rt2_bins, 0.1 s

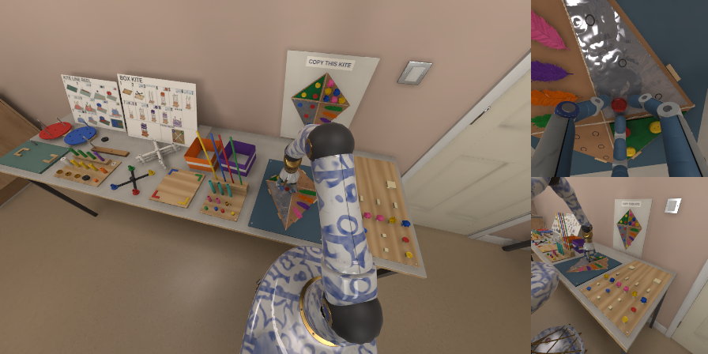R 519 188 770, 0 1 -100, 66 75 0, 31, tips 0 -24 147, 20 12 147, -20 13 147. Base. Camera 12 170 1520, 58 15 -80, 25 -97 0

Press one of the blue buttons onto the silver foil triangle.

0 128 127 130 128 128 128 197 128 128 128 128 128 128 128 128 128 128 128 128
